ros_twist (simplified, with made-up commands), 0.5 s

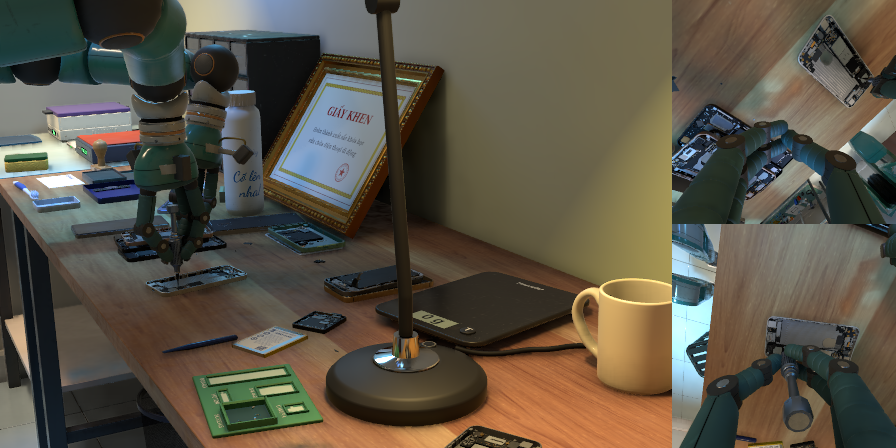R 501 -83 56, 1 0 -100, 94 34 1, 3, tips 0 -9 145, 12 9 146, -12 13 145. L 562 49 56, -29 -12 -95, -70 -65 29, 0, tips 0 6 145, 12 -4 146, -12 -3 146. Base. Camera 172 -1256 391, 43 87 -25, 90 -45 -2

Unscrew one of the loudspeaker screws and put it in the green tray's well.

right_twist: {linear: {x: 0.001, y: -0.001, z: 0.007}, angular: {x: 0.00, y: 0.00, z: 0.00}}
right_gripper: {position: 0.000}
right_thumb: {thumb_x: 0.000, thumb_y: -0.012, thumb_z: 0.008}
right_index: {index_x: 0.000, index_y: 0.011, index_z: 0.004}
right_middle: {middle_x: 0.000, middle_y: 0.008, middle_z: 0.006}
left_twist: {linear: {x: 0.000, y: 0.000, z: 0.000}, angular: {x: 0.00, y: 0.00, z: 0.00}}
left_gripper: {position: 0.000}
left_thumb: {thumb_x: 0.000, thumb_y: 0.000, thumb_z: 0.000}
left_index: {index_x: 0.000, index_y: 0.000, index_z: 0.000}
left_middle: {middle_x: 0.000, middle_y: 0.000, middle_z: 0.000}
cmd_vel: {linear: {x: 0.000, y: 0.000}, angular: {z: 0.000}}
